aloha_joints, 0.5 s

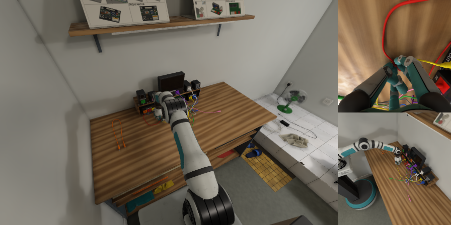R joints 7 67 55 -3 55 47, 773 -101 19, 4 -5 -100, 61 -79 7, 23, tips 0 28 99, 12 -4 147, 10 11 147, -10 11 148, -12 -4 147. Torso joints 683. Base. Camera 20 153 835, 67 -30 -68, -41 -91 0
[0.125, 1.172, 0.953, -0.059, 0.963, 0.814, 0.14, 0.000, 0.028, 0.099, 0.012, -0.004, 0.147, 0.010, 0.011, 0.147, -0.010, 0.011, 0.148, -0.012, -0.004, 0.147, 0.683, 0.000, 0.000, 0.000]

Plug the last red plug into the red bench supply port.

[0.124, 1.162, 0.959, -0.058, 0.968, 0.815, 0.05, 0.000, 0.028, 0.100, 0.012, -0.004, 0.147, 0.001, 0.009, 0.144, -0.001, 0.009, 0.144, -0.012, -0.004, 0.147, 0.683, 0.000, 0.000, 0.000]
